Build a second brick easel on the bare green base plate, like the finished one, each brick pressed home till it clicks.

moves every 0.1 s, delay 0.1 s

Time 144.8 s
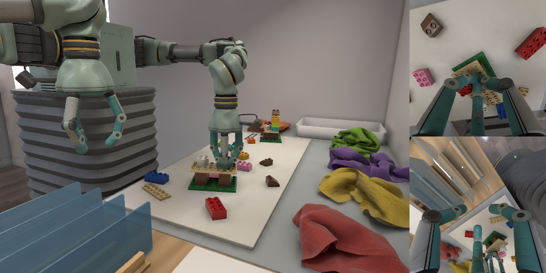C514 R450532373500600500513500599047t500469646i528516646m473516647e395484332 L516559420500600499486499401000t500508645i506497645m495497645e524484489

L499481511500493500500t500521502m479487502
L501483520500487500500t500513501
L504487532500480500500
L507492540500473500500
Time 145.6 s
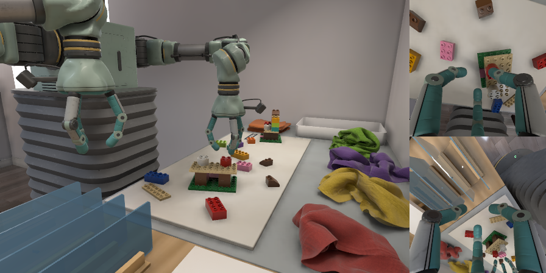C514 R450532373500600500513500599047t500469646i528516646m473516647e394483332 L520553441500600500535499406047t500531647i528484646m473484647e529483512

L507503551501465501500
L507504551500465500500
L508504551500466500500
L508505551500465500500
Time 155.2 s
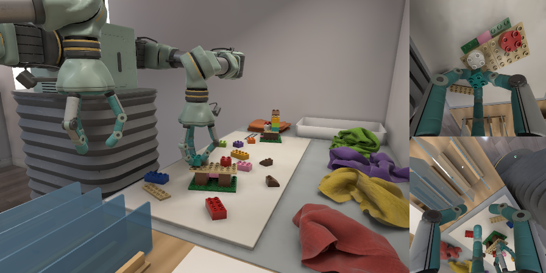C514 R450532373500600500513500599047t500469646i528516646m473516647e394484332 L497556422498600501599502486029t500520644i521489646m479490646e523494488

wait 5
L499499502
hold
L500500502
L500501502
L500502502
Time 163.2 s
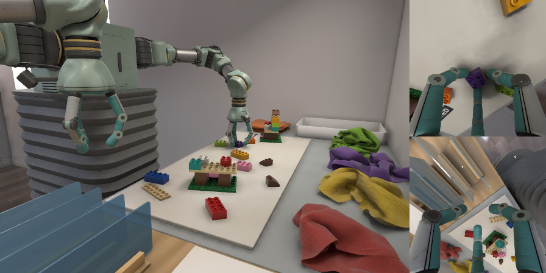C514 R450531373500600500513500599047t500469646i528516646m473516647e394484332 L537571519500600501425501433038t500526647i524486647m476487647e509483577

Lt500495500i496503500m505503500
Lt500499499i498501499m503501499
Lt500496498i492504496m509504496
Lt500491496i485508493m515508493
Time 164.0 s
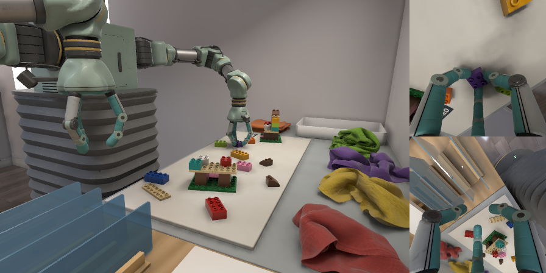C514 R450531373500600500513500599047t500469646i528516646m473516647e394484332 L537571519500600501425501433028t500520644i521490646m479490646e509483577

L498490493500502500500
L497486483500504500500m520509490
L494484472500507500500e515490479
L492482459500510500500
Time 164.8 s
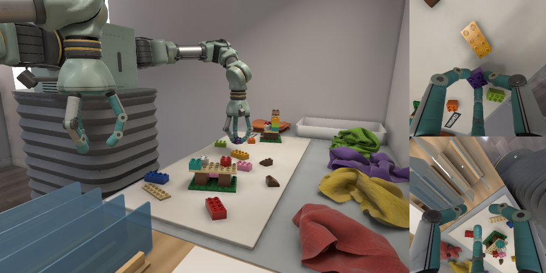C514 R450532373500600500513500599047t500469646i528516646m473516647e394484332 L533561494501600501413501452028t500520644i521490646m480490646e520477558

L488483439499515500500
L488484439499515500500
L488485438500516500500
L488487438500516500500
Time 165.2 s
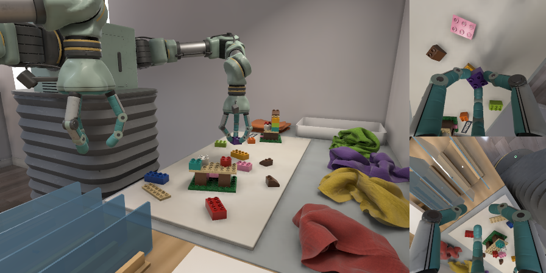C514 R450531373500600500513500599047t500469646i528516646m473516647e394484332 L529555471501600500405501469028t500520644i521490646m480490646e527473538

L488489438500516499500i479508490m520508490
L488491438499516499500
L488491438499516500500
L488492440499515500500
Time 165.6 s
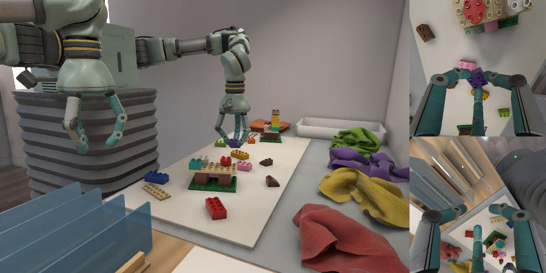C514 R450532373500600500513500599047t500469646i528516646m473516647e394484332 L525552448501600500401501489028t500520644i521490646m480490646e529471515

L489493442500515500500
L490495448499514499500
L491497455499512499500
L493499465499509500500
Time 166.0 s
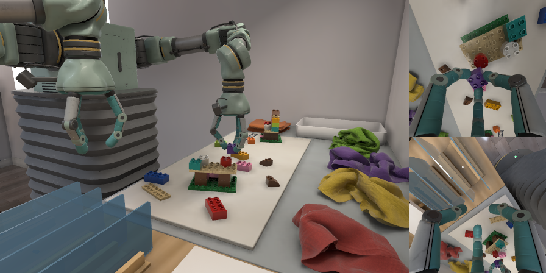C514 R450532373500600500513500599047t500469646i528516646m473516647e394484332 L521550428502600500400502507028t500520644i521490646m480490646e525471496

L494500472500507500500
L496501481500505500500
L497502489
L499501496499502500500
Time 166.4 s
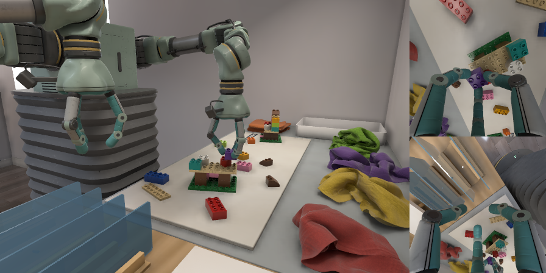C514 R450532373500600500513500599047t500469646i528516646m473516647e394484332 L519551419501600500401501514028t500520644i521490646m480490646e523472487

Lt500490496i479507490m521507490
hold
hold
hold
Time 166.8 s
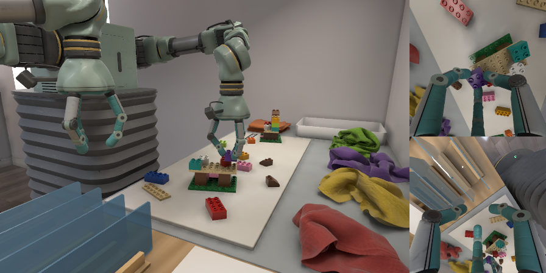C514 R450532373500600500513500599047t500469646i528516646m473516647e394484332 L519551419501600499401501515028t500520645i521490646m480489646e523472487

hold
hold
L500499503
hold
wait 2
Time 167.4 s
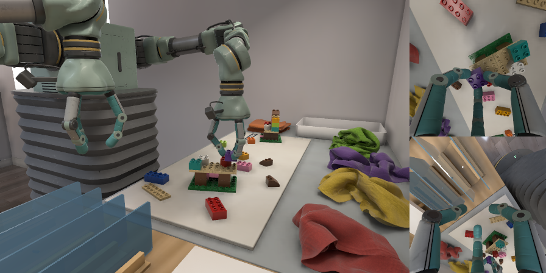C514 R450532373500600500513500599047t500469646i528516646m473516647e394484332 L520551419501600500401501515028t500520645i521490646m480489646e523472487

hold
hold
Li478507489m521507490
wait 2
L499501501500499499500
L499504501
L498508501500499499500
L498510501500499499500
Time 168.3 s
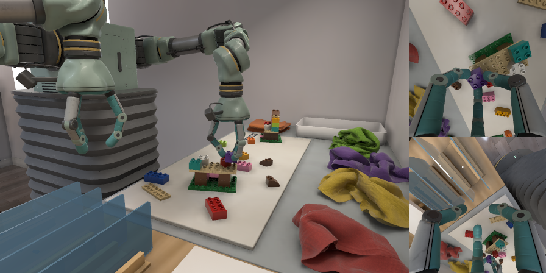C514 R450532373500600500513500599047t500469646i528516646m473516647e394484332 L519553419502600500401502514028t500520645i521489646m480489646e523473487

L499510502
L499508502
hold
L499501501
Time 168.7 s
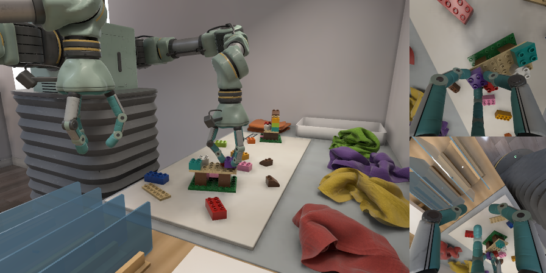C514 R450532373500600500513500599047t500469646i528516646m473516647e394484332 L519556419503600500401503513028t500520645i521489646m480489646e523475486

hold
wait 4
Li477506489
hold
hold
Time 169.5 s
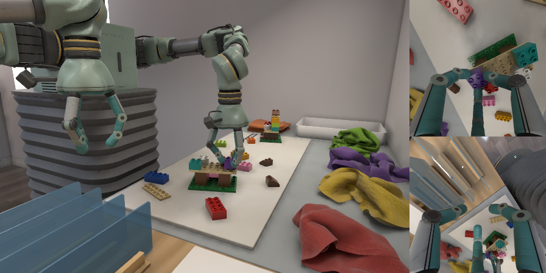C514 R450532373500600500513500599047t500469646i528516646m473516647e394484332 L519556419503600500401503513028t500519645i521489646m479489646e523475486

L500499502
L501499503
L501500503t500491496m522506490
hold
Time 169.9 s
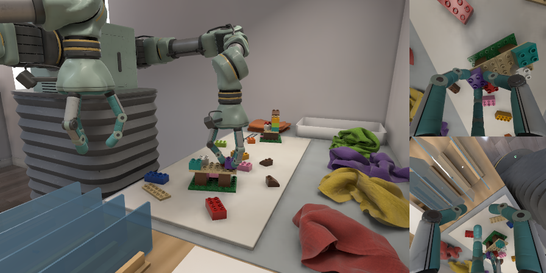C514 R450532373500600500513500599047t500469646i528516646m473516647e394484332 L520556419503600500401503513028t500519644i521489646m479489646e523475487

L499500502
hold
L499501501
L499502501
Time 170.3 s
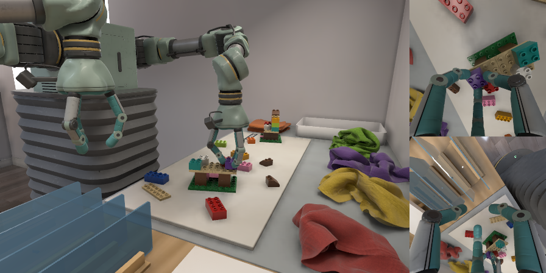C514 R450532373500600500513500599047t500469646i528516646m473516647e394484332 L520557420503600500401503513028t500519644i521489646m479489646e523475487

L499504502
L499505502
L499506502
L499508503
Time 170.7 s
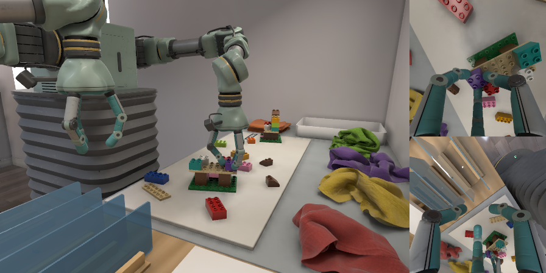C514 R450532373500600500513500599047t500469646i528516646m473516647e394484332 L519558419503600500401503513028t500519644i521489646m479488646e523476487

L499509503
L499510503t500493497i478507489m522506490
hold
hold
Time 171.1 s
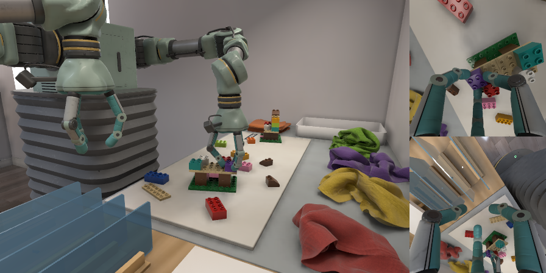C514 R449531373500600500513500599047t500469646i528516646m473516647e394484332 L519559420503600499401504513028t500518644i521488645m480488645e523477487

L499508503500500501500t500491496i481511491m519511490
hold
hold
R501499503500496500500t500495500i504502500m496502500 L499503502t500493497i485507494m514508494
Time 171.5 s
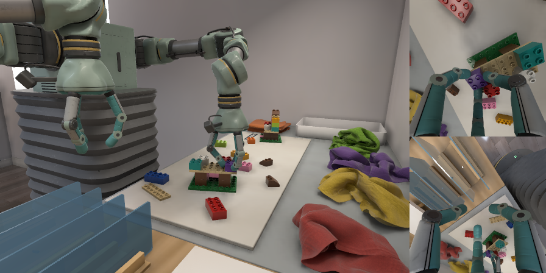C514 R450532373500600500513500599047t500469646i528516646m473516647e394484332 L519559420503600499401503513028t500519644i522490645m480489645e523477487

R501500506500492500500t500493500i505503500m494503500 L499499501t500497499i495502498m505502498
R503502512500484500500m495503500 L499498501t500501500i500499500m500499500
R505504518500476500500 L499498502t500502500i502499500m499499500
R507506524500466500500 L499494502t500503500i502498500m498498500
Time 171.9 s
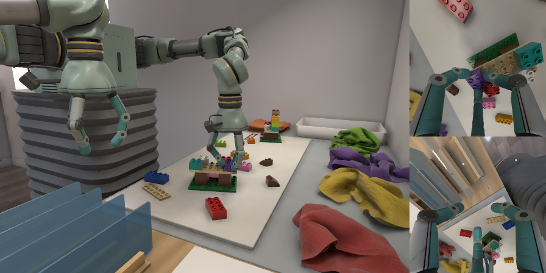C514 R450532375500600500500500600059t500462646i532518646m468518647e396484332 L519559419503600499401503513031t500520644i523489645m478488646e523477487

R508508528500460500500 L499488503t500504500i503498500m497498500
R508510531500456500500 L499480507t500507501i504496500m496497500
R509511532500455500500 L498475515500499500500t500507502i503497501m497498501
R509512532500454500500 L498473528500498500500t500506502i501498501m498498501
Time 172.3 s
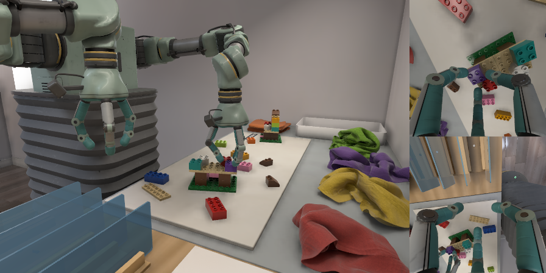C514 R454537386500600500445500584060t500462646i533519646m467519647e409484334 L519553421503600499401503513042t500527645i527485646m474486646e524473489

R509513532501454500500 L497474541500497500500i500499501
R509515532501454500500 L497475550500497501500m499499500
R508516532501454500500 L496476555500496501500t500501500
R508517532500454499500 L495477557500496501500t500501500
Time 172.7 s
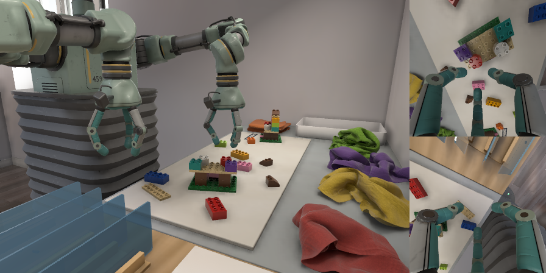C514 R457542398499600500408499540060t500462646i533519646m467519647e421486338 L518544437502600499400502509046t500531646i527484647m473484646e527466505

R509517531500455499500 L495479558501496501500
R509518531500455499500 L495480558501496501500
R509519531500455500500 L496482558501496501500
R509520530500455500500 L495484558501496501500
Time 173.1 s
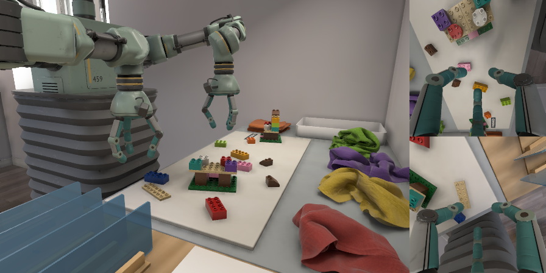C514 R460548407500600500400500491060t500462646i533519646m467519647e431487343 L517538456502600499400502505047t500531646i527484647m473484646e527461521

R509521530500456500500 L495486558501496501500
R508522529501457500500 L495487558500496501500
R508522528501458500500 L495489558500496501500
R506520525500462500500 L495492553501496501500
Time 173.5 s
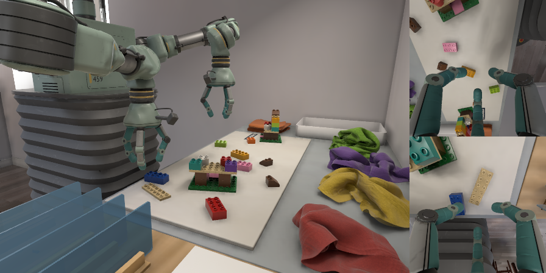C514 R464556418500600500420500440060t500462646i533519646m467519647e444488351 L516533477501600499400501500047t500531646i527484647m473484646e523459543

R506518522500467499500 L495494547501497500500
R504515518500473499500 L496496538501497500500
R503512514501479500500 L497497530
R501508509501485500500 L498498520
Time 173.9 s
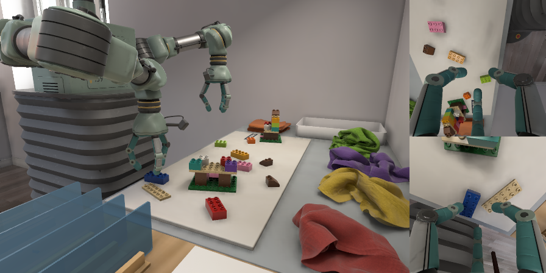C514 R466564427500600499453499412060t500462646i533519646m467519647e453490360 L514532495500600499400500496047t500531646i527484647m473484646e515461564

R501504505501491500500 L498498513501499500500
R500502502 L498498506
R499500501500499500500
hold
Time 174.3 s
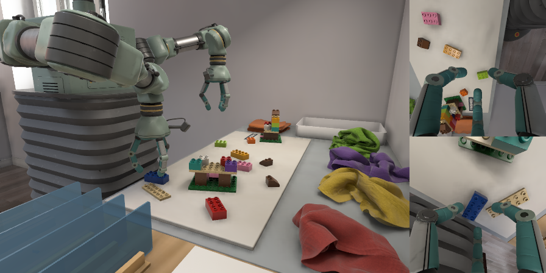C514 R467565428500600500461500408060t500462646i533519646m467519647e455491361 L514532498500600500400500495047t500531646i527484647m473484646e513462568

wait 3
L498498499
L498498498
R499499499
hold
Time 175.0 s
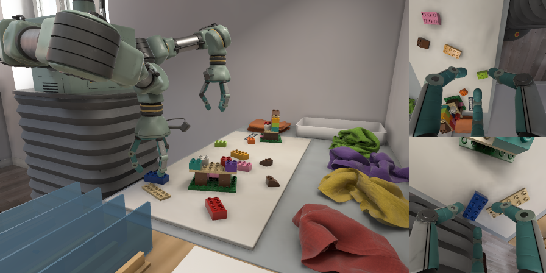C514 R467565428500600500461500408060t500462646i533519646m467519647e455491361 L514531498500600500400500495047t500531646i527484647m473484646e513462567

hold
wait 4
R499501500
R499503500
R499506500500499499500
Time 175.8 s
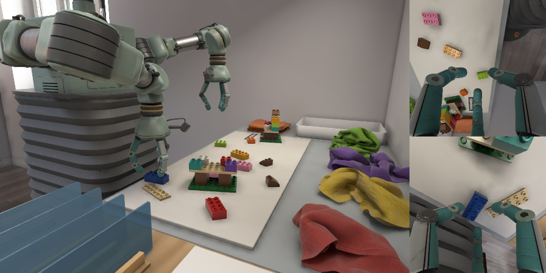C514 R467565428500600500461500408060t500462646i533519646m467519647e455491361 L514531498500600500400500495047t500531646i527484647m473484646e513462567

R499508501
R499510501
R499510500
R499509500
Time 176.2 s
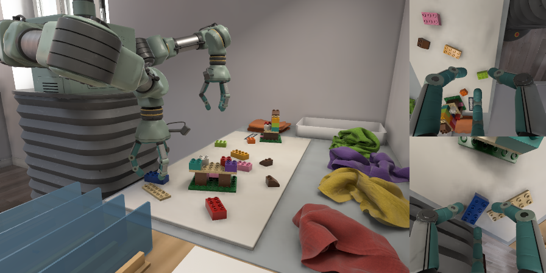C514 R467569428500600500462500408060t500462646i533519646m467519647e455493362 L514531498500600500400500495047t500531646i527484647m473484646e513462567

R499506500
R499503500
hold
hold
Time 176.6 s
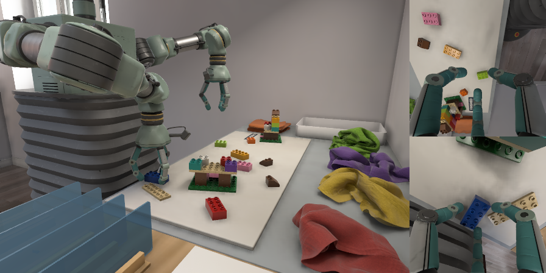C514 R467571428500600500462500408060t500462646i533519646m467519647e455495362 L514531498500600500400500495047t500531646i527484647m473484646e513462567

hold
Rt500508500i493496500m508496500
Rt500501500i498499500m503499499
Rt500506499i493496499m508495498
Rt500504500i496498500m504497500
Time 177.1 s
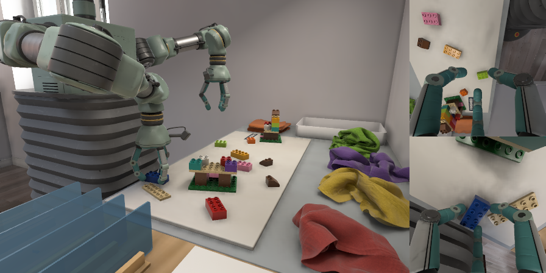C514 R467571428500600500461500408051t500466646i529517646m472516646e455495362 L514531498500600500400500495047t500531646i527484647m473484646e513462567

Rt500504500
Rt500503501i497498501m502499501
Rt500502499i497498499m503498499
Rt500507497i491495496m509495496
Rt500512495i486491493m515491493
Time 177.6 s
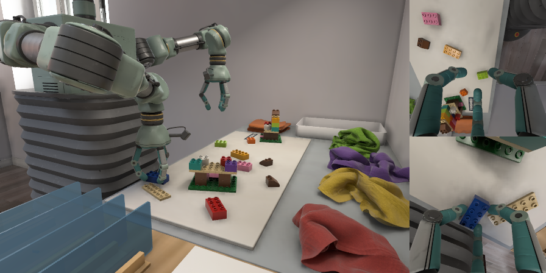C514 R467571428500600500461500408041t500470646i523514646m477514646e455495362 L514531498500600500400500495047t500531646i527484647m473484646e513462567

Rt500512496
R499496499t500514496i492492497m508491496
R499491499i494493497m506492497
R504483498500499500500i496493498m504492498
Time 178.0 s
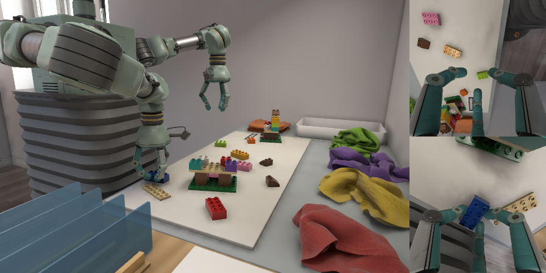C514 R467570428500600500461500408029t500470646i514513643m487512643e455494362 L514531498500600500400500495047t500531646i527484647m473484646e513462567

R511474497500498500500t500513496i496493498
R521465495500496500500t500511496i498494498m502493498
R529459493500495500500t500510497i500495500m501495499
R534459492500494500500t500509497i502496500m499496499
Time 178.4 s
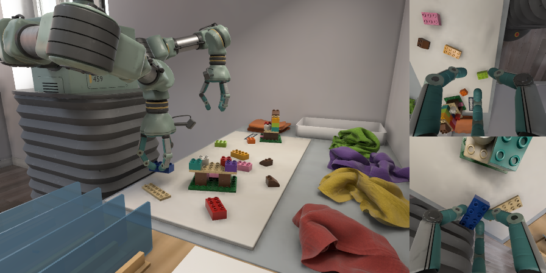C514 R474559427500600500465500406028t500470646i513512643m487513643e455485361 L514531498500600500400500495047t500531646i527484647m473484646e513462567

R535463492500494500500t500508498i503497501m498496500
R538473491500493500500t500507498m497496500
R543485489500492500500t500506498i503497500m497497500
R546494488500491500500
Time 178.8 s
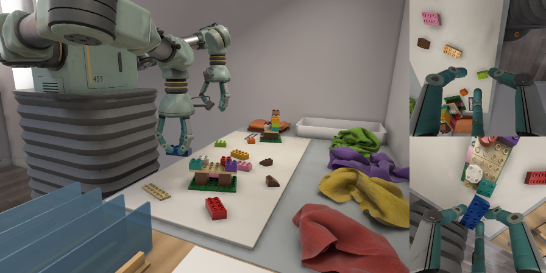C514 R488549424500600500473500404030t500470647i514513644m486513643e456475363 L514531498500600500400500495047t500531646i527484647m473484646e513462567

R545498489500492500500
R540500490500493499500t500507498i501496500m499496500
R532501492500494499500t500509498m500495500
R522503494500495499500t500509497i500495499
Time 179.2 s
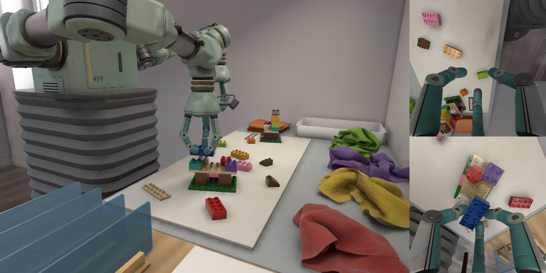C514 R504549420500600500483500402030t500470647i515513643m486513643e460474367 L514531498500600500400500495047t500531646i527484647m473484646e513462567

R513505496t500511497i499495499m501494499
R506505498t500509497i500495499m500495499
Rt500508498i501496501m499496500
Rt500507498i503497501m498496501
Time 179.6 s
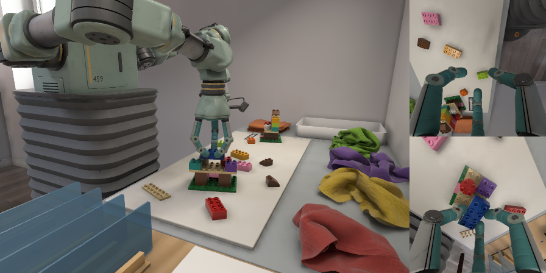C514 R508551419500600500485500401030t500470647i514513643m486513643e461476369 L514531498500600500400500495047t500531646i527484647m473484646e513462567

Rm497497501
Rt500506499i504498501m496497501
Rt500505499i505498501m495498501
Rt500504499i506499501m494499501
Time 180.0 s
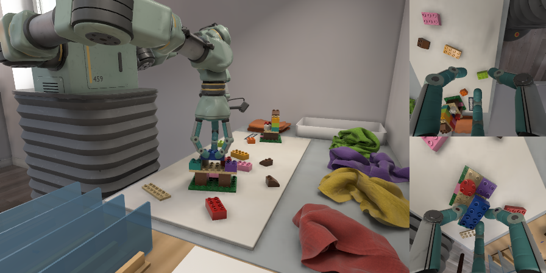C514 R508551419500600500485500401033t500470647i517514645m484513645e461476369 L514531498500600500400500495047t500531646i527484647m473484646e513462567

Rt500503499i505499501m495499501
Rt500502499i503500501m497499501
Rt500504499i498498499m502497499
Rt500506498i495496498m506496498
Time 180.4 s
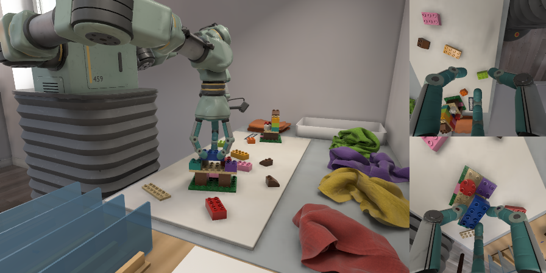C514 R508551419500600500485500401037t500469647i520515646m481514646e461476369 L514531498500600500400500495047t500531646i527484647m473484646e513462567

Rt500507498i494496497m507496497
Ri495497498m506497498
Rt500506498i497498499m503497498
R499499499500499499500t500505499i499498500m501497499
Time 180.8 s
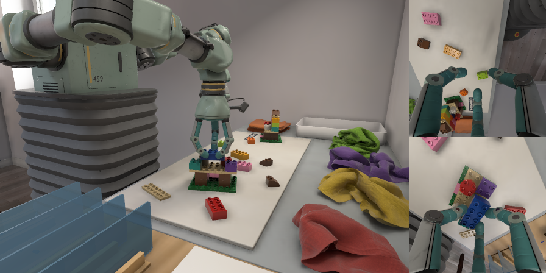C514 R508551419500600500485500401032t500470647i516514644m485514644e461476369 L514531498500600500400500495047t500531646i527484647m473484646e513462567

R499500498500498497500i503497501m497496501
R499501498500498496500m497497501
R498502498t500504499m497497501
R498502499500499498500i503499501m497499501
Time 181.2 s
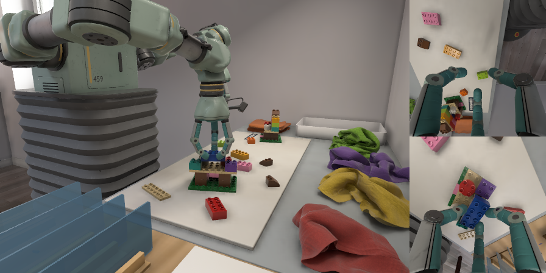C514 R508552419504600500487500401034t500470647i518514645m483514645e460476367 L514531498500600500400500495047t500531646i527484647m473484646e513462567

R498502499t500503499i504499501m496499501
hold
Rt500502499i503499500m497499500
hold
